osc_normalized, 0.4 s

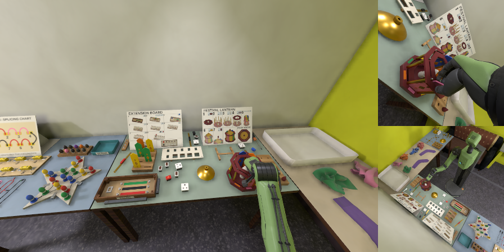R 565 -284 936, 13 -44 -89, 97 23 3, 14, tips 15 32 125, 23 62 126, 6 61 125, -10 41 66. Base. Camera 137 9 1513, 81 8 -58, 10 -99 0

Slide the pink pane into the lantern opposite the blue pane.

[0.004, 0.001, 0.128, 0.000, 0.000, 0.000, 0.70, 0.000, 0.000, 0.000, 0.001, -0.008, 0.000, 0.000, 0.000, 0.000, 0.000, 0.000, 0.000, 0.000, 0.000, 0.000]
